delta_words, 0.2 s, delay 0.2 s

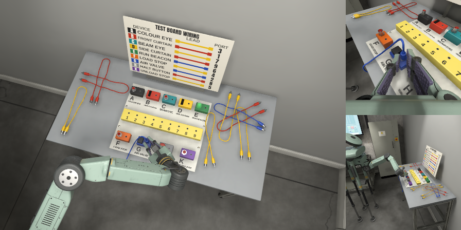R -110 1094 264, -49 58 65, 80 0 60, 16. Base. Camera 2020, -1 94 34, 100 1 0

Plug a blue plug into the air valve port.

R down 2 near 1 tipaway 0 open 12 B500500500
